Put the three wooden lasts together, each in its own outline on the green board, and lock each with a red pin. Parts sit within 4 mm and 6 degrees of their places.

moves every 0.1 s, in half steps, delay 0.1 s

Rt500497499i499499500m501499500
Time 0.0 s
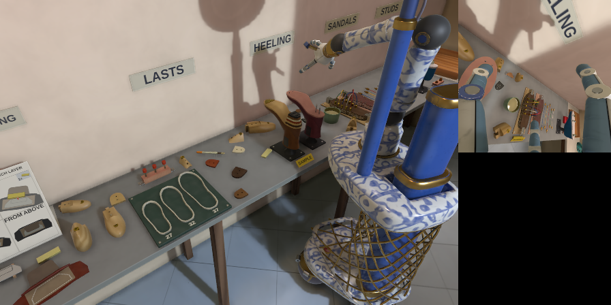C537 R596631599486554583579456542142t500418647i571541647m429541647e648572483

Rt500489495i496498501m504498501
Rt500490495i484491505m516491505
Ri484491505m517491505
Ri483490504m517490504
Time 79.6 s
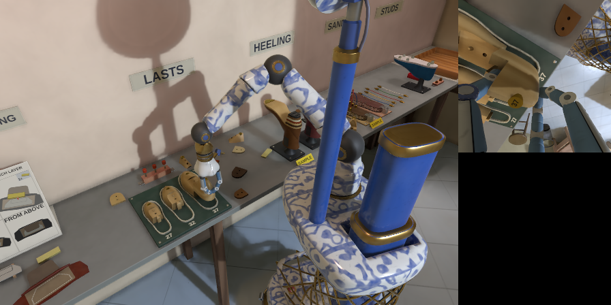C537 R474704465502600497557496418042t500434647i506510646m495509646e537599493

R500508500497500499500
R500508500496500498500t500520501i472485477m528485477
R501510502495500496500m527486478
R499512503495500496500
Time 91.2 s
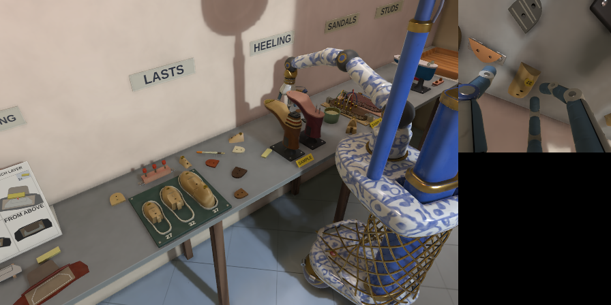C537 R572713637493600495421491439057t500425647i515509646m485509646e627627581

Rt500512499
Rt500509499
Rt500504500
hold
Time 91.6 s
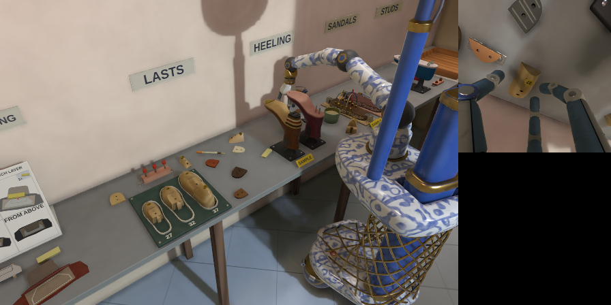C537 R572713637493600495421491439048t500438646i515509646m485509646e627627581

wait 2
R489502502
R479506500
R478516499500498500500
R483526498
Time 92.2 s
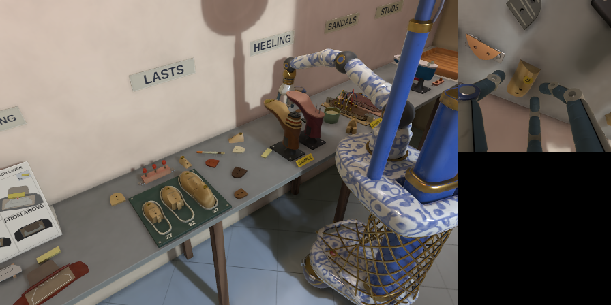C537 R570714637493600495421491439048t500438647i515509646m485509646e625629580

R491532501
R497532499
R500528500
R500524500
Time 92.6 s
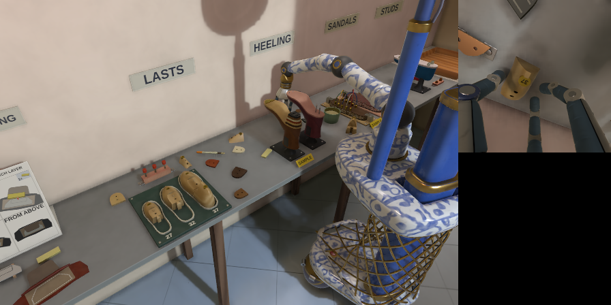C537 R568720637493600494422491438048t500438647i515509646m485509646e622635581

R500518500
R500512500
hold
hold
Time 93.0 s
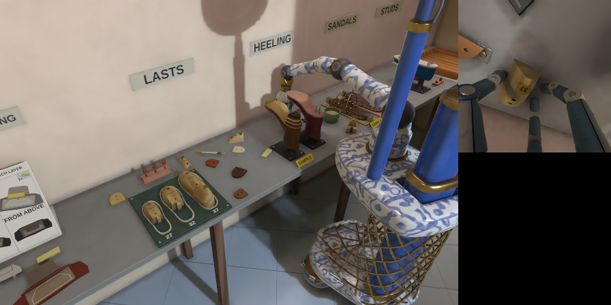C537 R568725637493600495422491438048t500438647i515509646m485509646e622637581

hold
R500502500
R500506500500498500500
hold
hold
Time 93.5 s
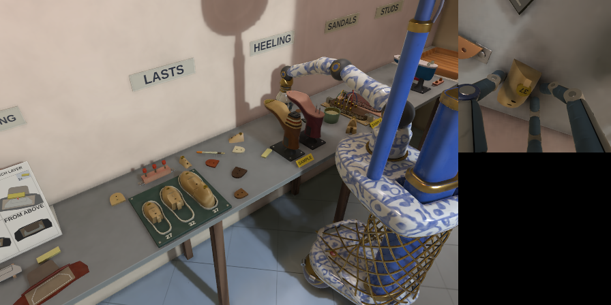C537 R568725637493600495422491438048t500438647i515509646m485509646e622638581

hold
Rt500509500i497497500m504498500
hold
Rt500508500i496498500m504498500
Rt500499500i496498500m504497500
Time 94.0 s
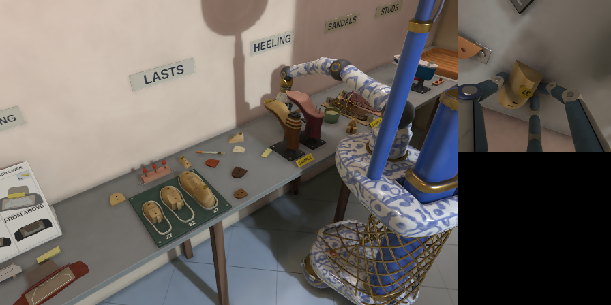C537 R568725637493600495422491438039t500446647i513507646m488507647e622638581

Ri496498500m504497500
Rt500498500i496497500m500499500
Ri496497500
Ri496497500m498501500
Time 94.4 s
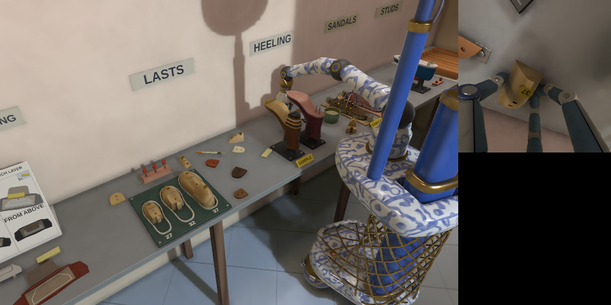C537 R568725637493600495422491437035t500444647i509505647m490505647e622638581

Ri497498500
Rt500505500i496497497m506497497
Rt500510499i491495493m511494494
Rt500514499i488493491m515492492
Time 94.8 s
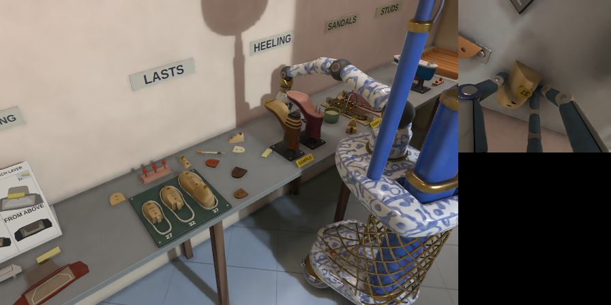C537 R568725637493600495422491437032t500445647i505504646m491505646e622638581

Rm512493493
Rt500513499i488492492m512493493
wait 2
R502494499
R502486499
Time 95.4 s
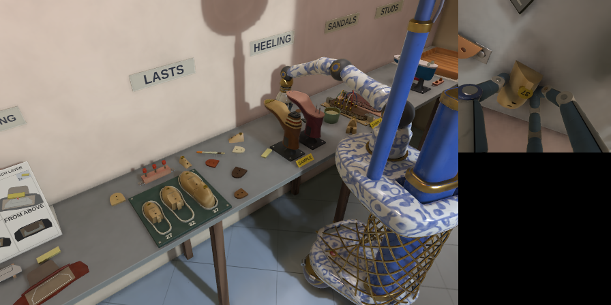C537 R568725637493600495422491437029t500447646i505504646m493504645e622638581

R500480500t500512499i487492492m512492493
R500480500t500511499i487492492m513493493
R500486500t500510499i486492492m514494493
Rt500505500i489496495m511497496
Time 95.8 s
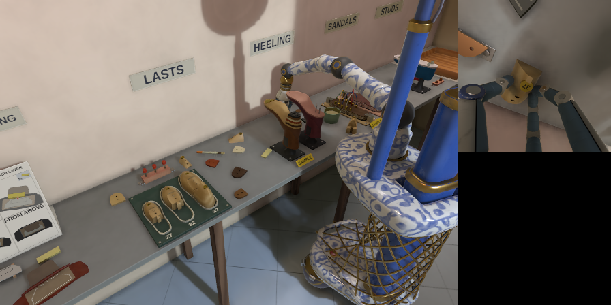C537 R568721637493600495422491437021t500455646i505500645m494500645e622635581

Rt500502500i490497497m509499498
Rt500502500m510498497
R500504500t500503500i489497496
R500512500i488496495m511497496
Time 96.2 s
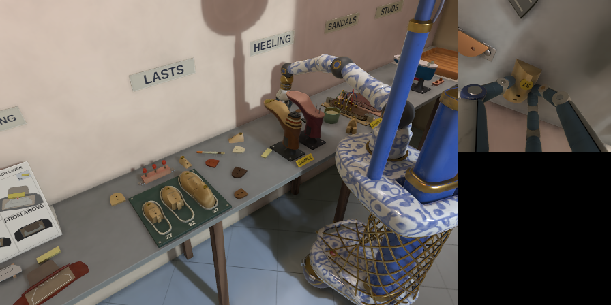C537 R568721637493600495422491437021t500456646i505500647m494500647e622635581

R500520500t500504500m511497495
R500524500
R500526500m512495494
hold
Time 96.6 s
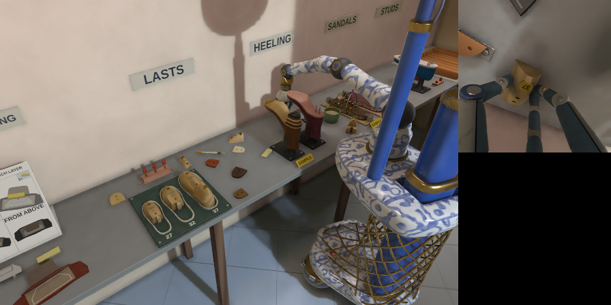C537 R568723637493600495422492437023t500453647i505502649m494503648e622636581

hold
Rt500508499
R502514499
Rt500490499i503502500m497501500
hold
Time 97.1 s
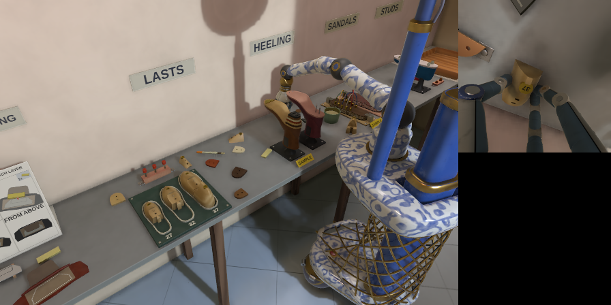C537 R568724637493600495423492437025t500451646i505503649m494504649e622637581

Rt500490499i503502500m497501500
Rt500492499i503501500m497501500
Rt500497501i503501500m496501500
Rt500500501i503502500
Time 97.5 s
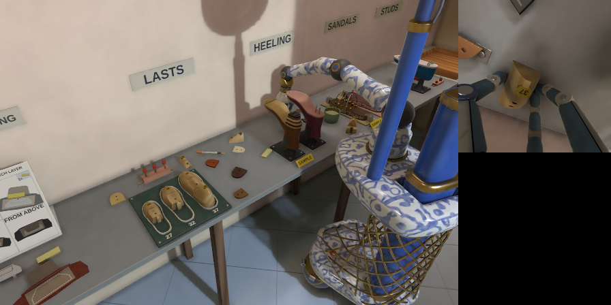C537 R568725637493600495422491438040t500438645i509505649m490506649e622638581

Ri503502500m497501500
Ri503502500m497502500
Ri503502500m497502500
Ri503502500m497502500
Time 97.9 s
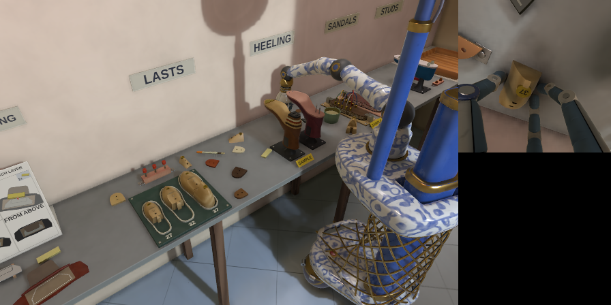C537 R568725637493600495422491438043t500440646i512507649m487507649e622638581

Ri503502500m497502500
Ri503502500
Ri503502499m499501499
R500496500
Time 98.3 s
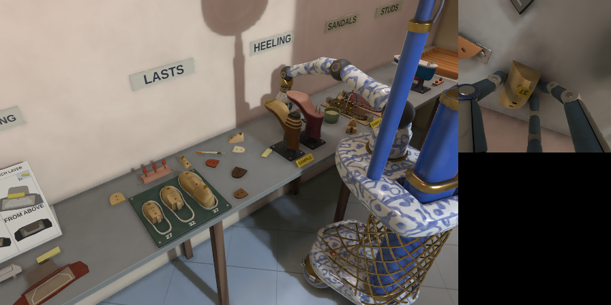C537 R568725637493600495422491438048t500440646i515509649m484509649e622638581

R500482500i501500499
R500468500i499499499m501499499
R502466499
R502470499i498499499
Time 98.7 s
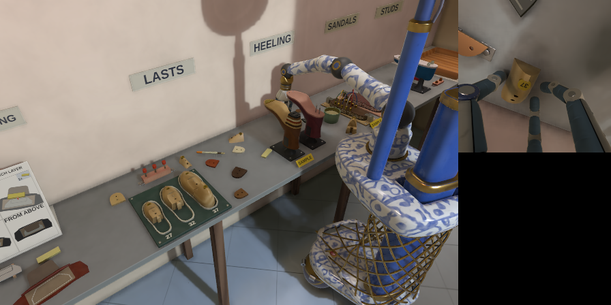C537 R568721637493600495422491437048t500440646i516510648m484509647e622636581

R500482500i499499499
hold
hold
hold
R499490498500496500500
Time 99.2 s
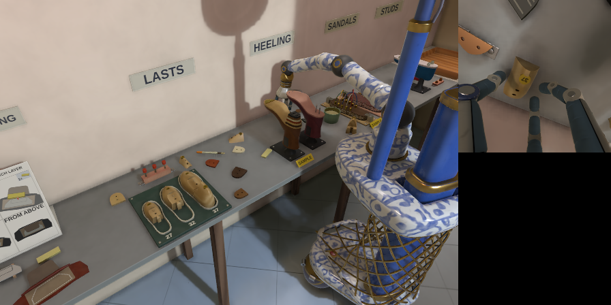C537 R568718637493600495422491437047t500440646i515508647m485508647e623633581

R498482497502492499500
R498480497503492498500
R499482498502494499500
R500488500500496500500
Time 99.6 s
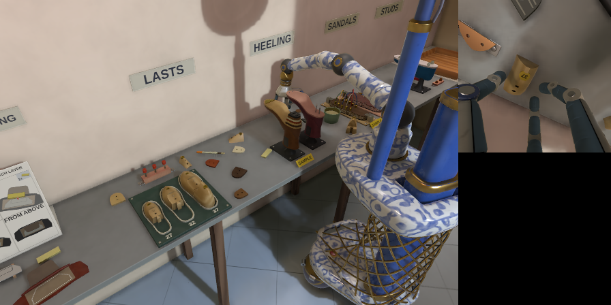C537 R567715637494600496425492434047t500440646i515508647m485508647e622631580

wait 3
Rt500498501
hold
Rt500498500
hold
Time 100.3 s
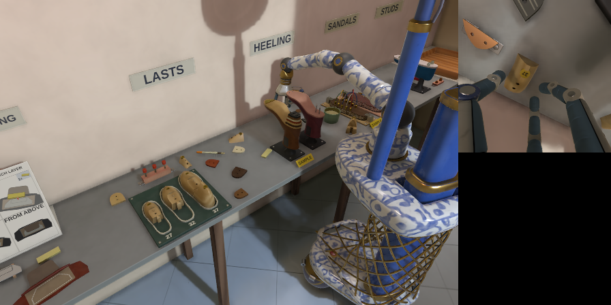C537 R567713637494600496426492433048t500438647i515508647m485508647e622630580

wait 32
R501512497
R501524497501498497500
R502532499
R502536499
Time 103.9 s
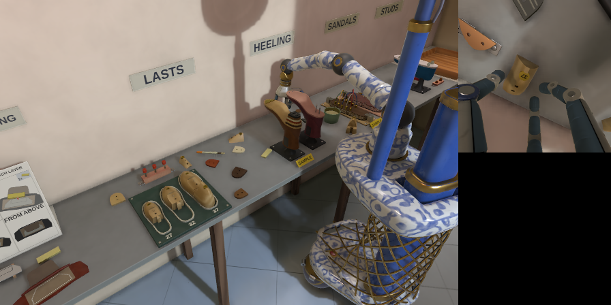C537 R568716636495600496427493432048t500438647i515508647m485508647e622632580

R502534499
R500526500
R500520500
R500514500
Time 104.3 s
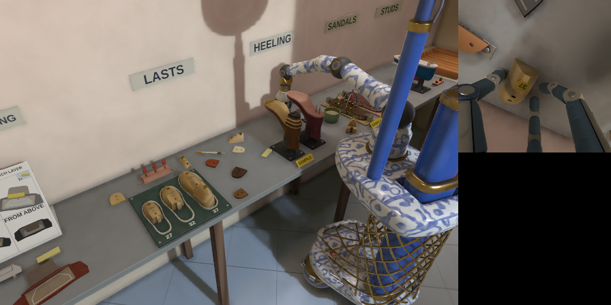C537 R568724636495600496427494432048t500438647i515508647m485508647e621636581

R500506500
hold
hold
R501500502t500508500i498499500m503498500
Rt500510500i496498500m505497500
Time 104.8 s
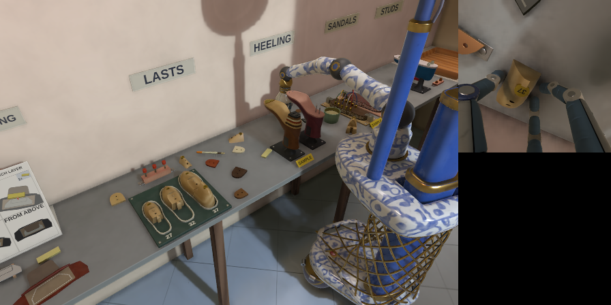C537 R568725636495600496427494432048t500438647i515508647m485508647e621637581

R500500500i496498500m505497500
Rt500501500i495497500m505497500
Ri495497500m506497500
Ri495497500m501500499
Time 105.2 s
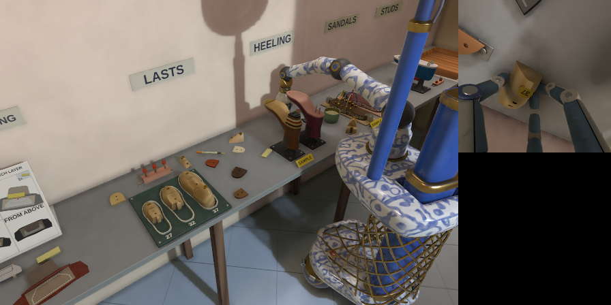C537 R568725636495600496427494432036t500445647i510506647m490506647e621637581

Ri495497500
Rt500502500i499499499m502498499
Rt500506500i495497496m508495497
Rt500511500i490494493m513492494
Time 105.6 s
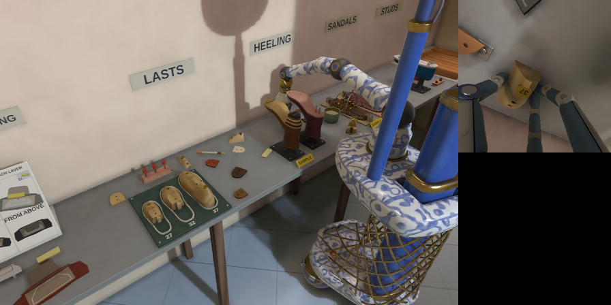C537 R568725636495600496427494432033t500444647i506504647m491505647e621637581

Rt500513499i487493491m515491491
hold
Rt500513499i487493492m514491491
R500494500
R500486500
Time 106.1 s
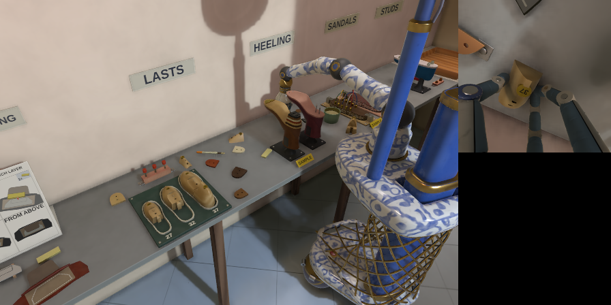C537 R568725636495600496427494432028t500447647i506503646m495504646e621637581

R500480500
R500480500t500512499i485493492m515492491
Rt500510499
R501496497t500503500i489498497m511497496
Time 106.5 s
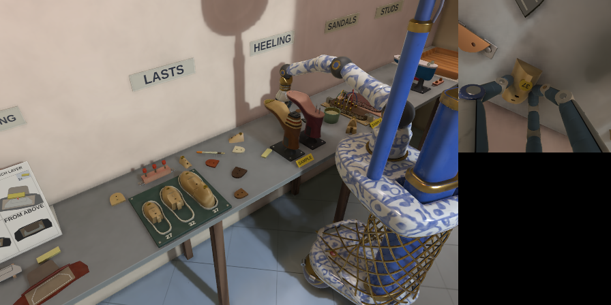C537 R568721636495600496427494432021t500455646i506499645m495499646e621634580

hold
R500500500t500502500i489498496
Rt500503500i488497495m513496495
hold
